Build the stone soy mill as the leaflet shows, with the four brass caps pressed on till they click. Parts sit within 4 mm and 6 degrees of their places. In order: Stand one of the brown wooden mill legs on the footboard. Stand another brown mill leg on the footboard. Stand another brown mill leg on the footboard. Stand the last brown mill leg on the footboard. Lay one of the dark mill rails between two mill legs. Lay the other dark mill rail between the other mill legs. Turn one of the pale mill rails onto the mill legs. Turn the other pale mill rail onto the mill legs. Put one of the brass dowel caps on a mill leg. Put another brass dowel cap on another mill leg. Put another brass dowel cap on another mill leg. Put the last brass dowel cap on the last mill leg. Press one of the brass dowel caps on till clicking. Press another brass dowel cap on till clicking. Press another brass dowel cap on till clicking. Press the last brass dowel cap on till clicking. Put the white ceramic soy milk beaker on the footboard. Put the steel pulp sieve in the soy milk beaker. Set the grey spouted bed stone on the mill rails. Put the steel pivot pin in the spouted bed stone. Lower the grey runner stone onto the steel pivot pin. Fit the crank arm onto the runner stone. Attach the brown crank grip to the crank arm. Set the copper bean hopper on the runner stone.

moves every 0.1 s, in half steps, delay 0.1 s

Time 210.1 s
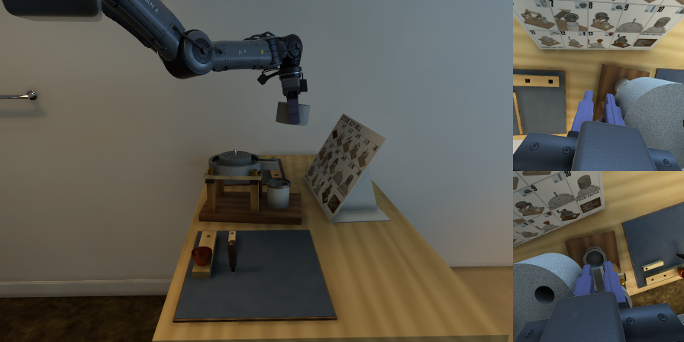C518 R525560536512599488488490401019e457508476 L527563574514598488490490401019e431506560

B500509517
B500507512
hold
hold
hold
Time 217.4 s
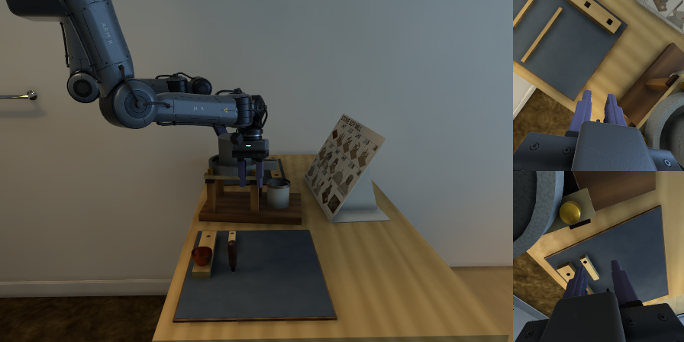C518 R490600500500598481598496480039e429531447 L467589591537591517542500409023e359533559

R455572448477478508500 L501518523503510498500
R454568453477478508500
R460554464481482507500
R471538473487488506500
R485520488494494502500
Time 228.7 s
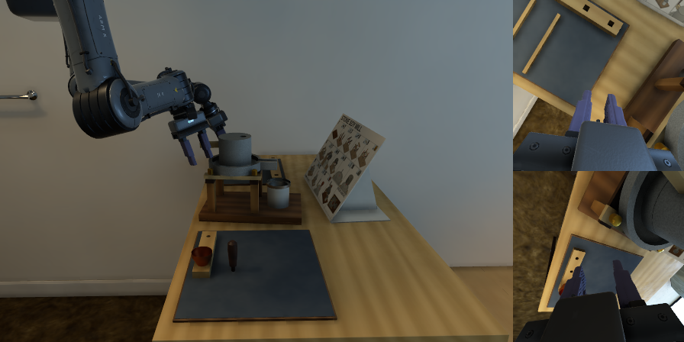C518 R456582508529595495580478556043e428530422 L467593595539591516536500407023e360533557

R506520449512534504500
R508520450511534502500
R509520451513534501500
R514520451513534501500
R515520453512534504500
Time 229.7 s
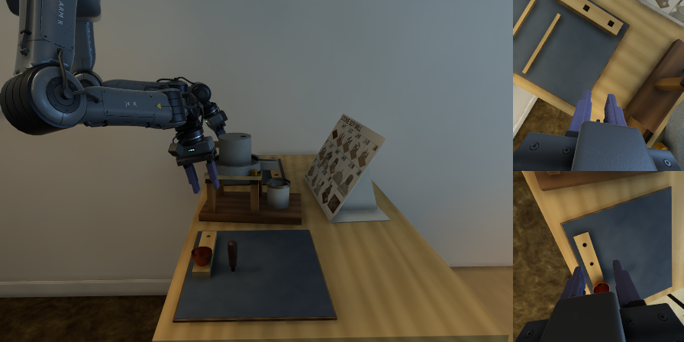C518 R463593481523597502597478487043e410523401 L467593595539591516536500407023e360533557

R526520455513534501500
R526520455513536501500
R524518456512536504500
R527518457512534504500
R526520455511534502500e468506535
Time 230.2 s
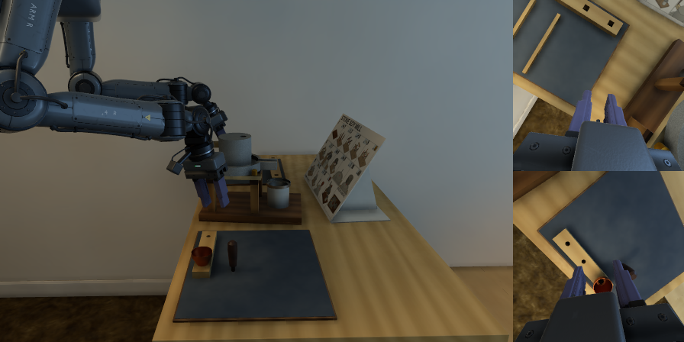C518 R471599467520598507585486450043e391525410 L467593595539591516536501407023e360533557

R526520455511534502500e477506531
R526518455513536501500e480510539
R525520458513536501500e486510545
R526520455511534502500
R525516461511530502500
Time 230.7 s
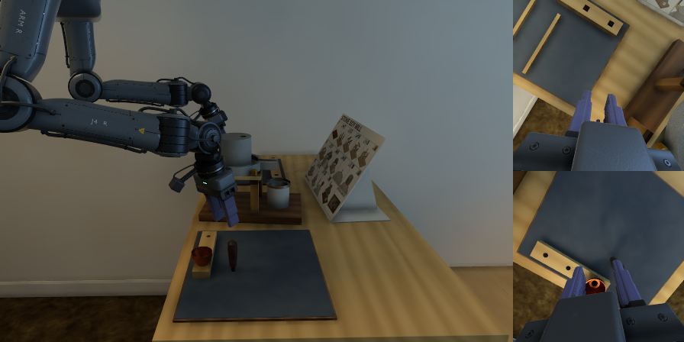C518 R477604456521597511567494426043e386527419 L467593595539591516536501407023e360534557

R518512469508524502500
R510508482504516502500
hold
R502500499
hold
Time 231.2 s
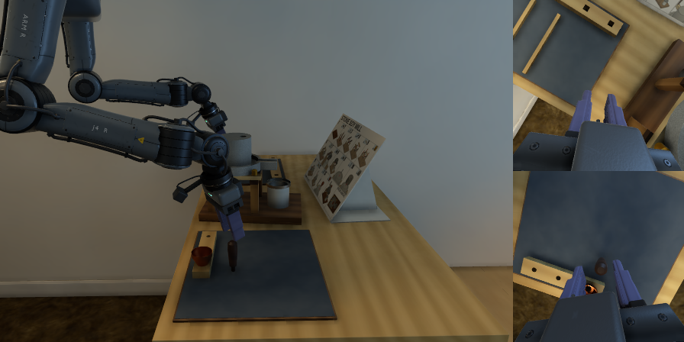C518 R481607449521597513551500414043e387529426 L467593595539591516536501407023e360533557

hold
R501518497501500497500
R500538496
R498548497
R500548500
R500538500
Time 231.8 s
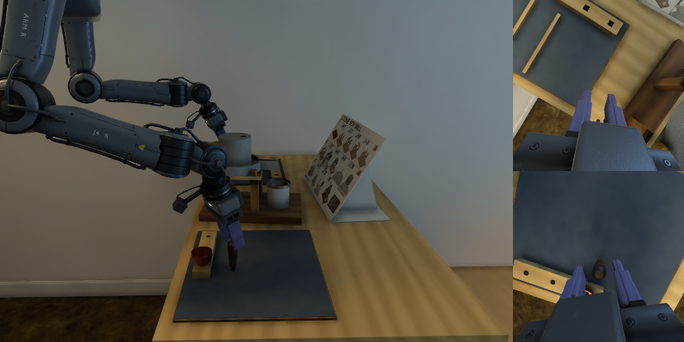C518 R481614449522597513551500414043e389529423 L467593595539591516536501407023e360533557

R499526498
R500514500
hold
hold
R500500500500500500460
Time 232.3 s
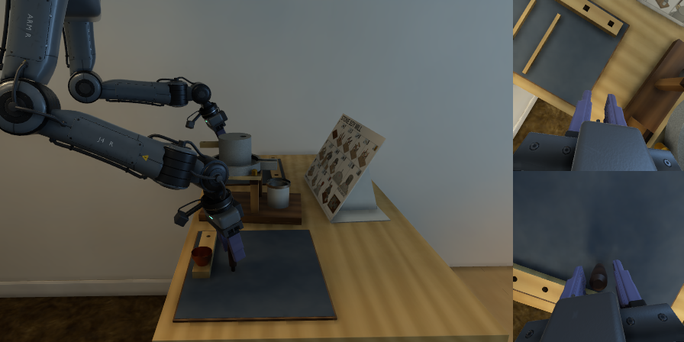C518 R481621449522597513551500414043e391529423 L467593595539591516536501407023e360533557

R500500500500500500460
R500500500500500500460
hold
hold
R500500500500500500472
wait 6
R498470501
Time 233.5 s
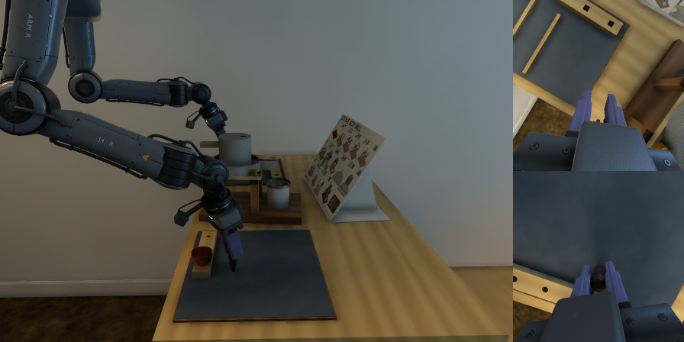C518 R481621449522597513551500414022e391529422 L467593595539591516536501407023e360533557

R498442508
R489432535
R482430566
R476436586
R477444590
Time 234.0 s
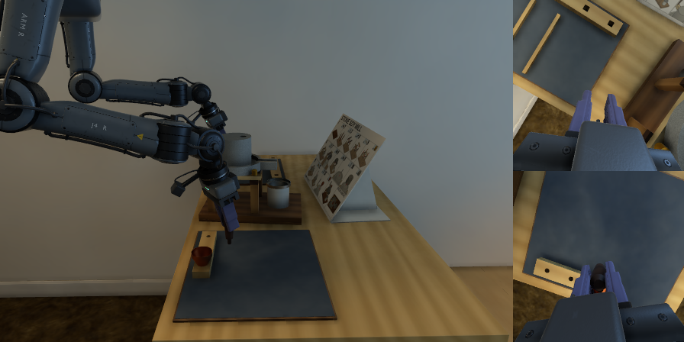C518 R479605459522597513551500414022e385528425 L467593595539591516536501407023e360533557

R476448593
R474450594499500498500
R476450596501500497500
R474450594
R474450597
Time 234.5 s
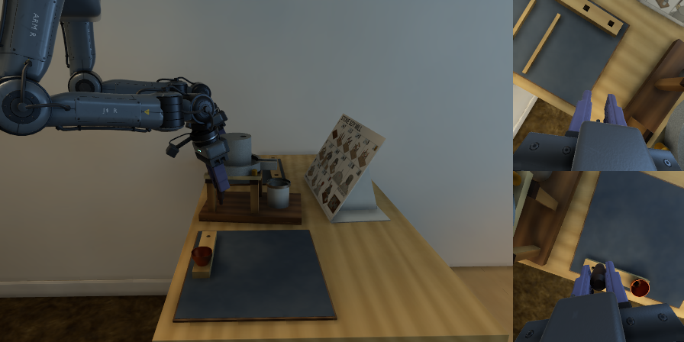C518 R471589488524596513551499414022e395528416 L467593595539591516536501407023e360533557

R474450597
R474450594
R473450595
R473450595
R473450595500500500500
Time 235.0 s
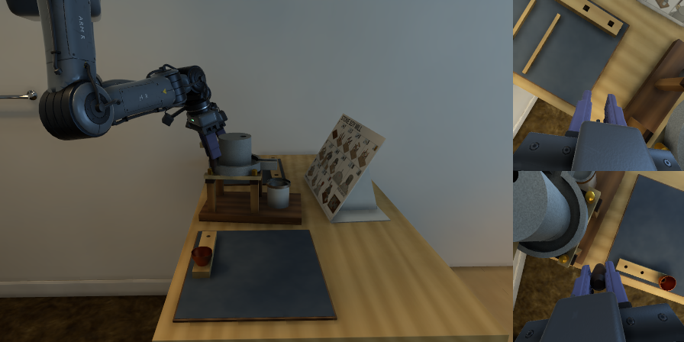C518 R463575513524596513551499414022e420530422 L467593595539591516536501407023e360533557

R473450595
R474452594
R475456592502498499500
R476464586
R481482571
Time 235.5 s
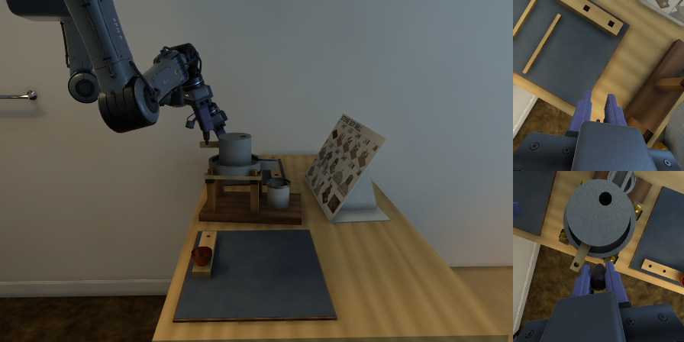C518 R457563537525596513551498414022e432531440 L467593595539591516536501407023e360533557

R485500552500500500500
R491504527
hold
hold
hold
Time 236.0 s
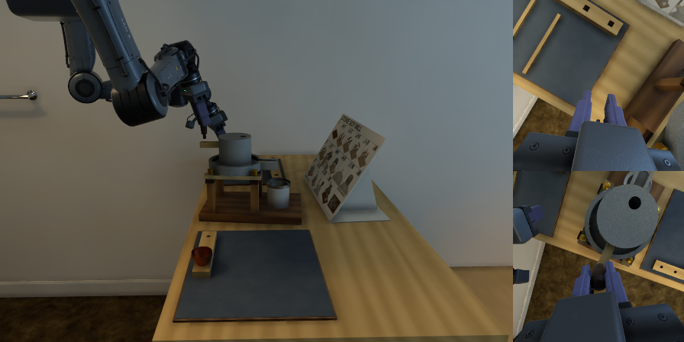C518 R454562546525596513551498414022e434530451 L467593595539591516536501407023e360533557

hold
R502502499
R501504497
R500508496501500502500
R499510498
R499510498
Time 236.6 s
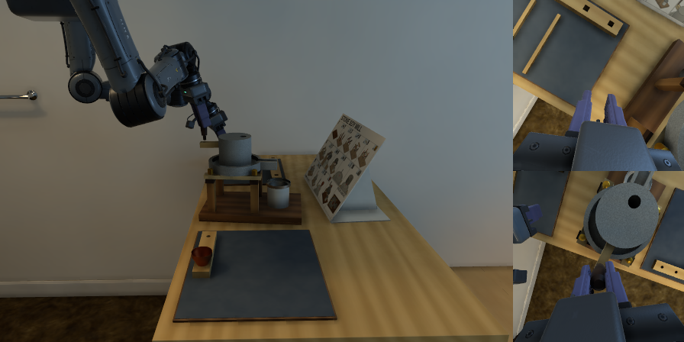C518 R454564545524596514551499414022e434530450 L467593595539591516536501407023e360533557

R500508500
R502508499
R500510500
R502512499
R500510500
